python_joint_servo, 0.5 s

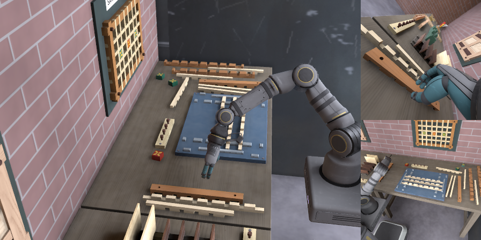R joints 46 48 61 96 -10 37 -75, 535 90 65, 17 -4 -99, 23 97 0, 19, tips 13 24 105, 18 55 106, 3 55 105. Torso joints 522. Base. Camera 408 1294 1072, 16 -83 -54, -99 -17 -2
arm.servo_j([0.794, 0.839, 1.057, 1.680, -0.178, 0.646, -1.311])
arm.gripper.move(0.019)
arm.move_thumb(0.013, 0.024, 0.105)
arm.move_index(0.018, 0.055, 0.106)
arm.move_middle(0.003, 0.055, 0.105)
torso.move(0.522)
base.move(0.000, 0.000, 0.000)

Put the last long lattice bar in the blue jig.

arm.servo_j([0.558, 0.984, 1.014, 1.568, -0.274, 0.613, -1.401])
arm.move_thumb(0.012, 0.023, 0.105)
